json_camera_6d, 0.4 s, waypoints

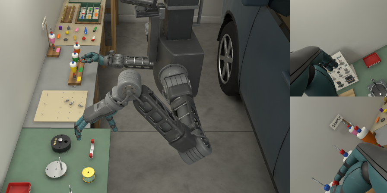R -386 -224 2139, -86 33 -38, -50 -56 66, 2, tips 15 34 125, 16 58 126, 7 44 66, -10 42 59. L -158 112 1149, -4 76 65, 99 -7 14, 96, tips 15 12 123, 21 -106 124, 4 -106 125, -13 -107 122. Base. Camera 1389, 4 -76 -65
{"right": {"position": [-0.386, -0.224, 2.139], "rotation": [-0.004, -0.757, -0.654, -0.502, -0.564, 0.656], "gripper": 0.002, "thumb": [0.015, 0.034, 0.125], "index": [0.016, 0.058, 0.126], "middle": [0.007, 0.044, 0.066], "ring": [-0.010, 0.042, 0.059]}, "left": {"position": [-0.158, 0.112, 1.149], "rotation": [-0.150, -0.647, 0.748, 0.988, -0.071, 0.137], "gripper": 0.096, "thumb": [0.015, 0.012, 0.123], "index": [0.021, -0.106, 0.124], "middle": [0.004, -0.106, 0.125], "ring": [-0.013, -0.107, 0.122]}, "base": [0.000, 0.000, 0.000]}

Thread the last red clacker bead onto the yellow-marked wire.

{"right": {"position": [-0.408, -0.248, 2.140], "rotation": [0.224, -0.812, -0.539, -0.518, -0.568, 0.639], "gripper": 0.000, "thumb": [0.016, 0.040, 0.123], "index": [0.017, 0.053, 0.124], "middle": [0.007, 0.044, 0.066], "ring": [-0.010, 0.042, 0.059]}, "left": {"position": [-0.158, 0.112, 1.149], "rotation": [-0.150, -0.647, 0.748, 0.988, -0.070, 0.137], "gripper": 0.096, "thumb": [0.015, 0.012, 0.123], "index": [0.021, -0.106, 0.124], "middle": [0.004, -0.106, 0.125], "ring": [-0.013, -0.107, 0.122]}, "base": [0.000, 0.000, 0.000]}
